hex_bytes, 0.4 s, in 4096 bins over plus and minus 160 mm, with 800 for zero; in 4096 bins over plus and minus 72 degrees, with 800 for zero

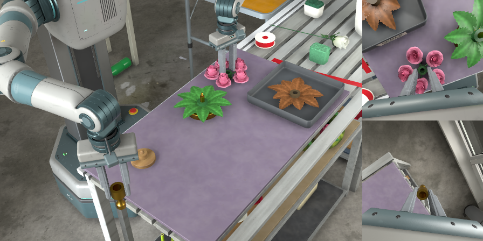R -217 881 737, -1 100 0, -99 -1 -16, 35. L 98 1033 1424, 0 100 1, -82 0 -57, 34. Base. Camera 1086, -5 67 74, 100 7 0

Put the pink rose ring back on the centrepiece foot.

800800800800800800FFF7FE7FE81A800800800BCF800800800
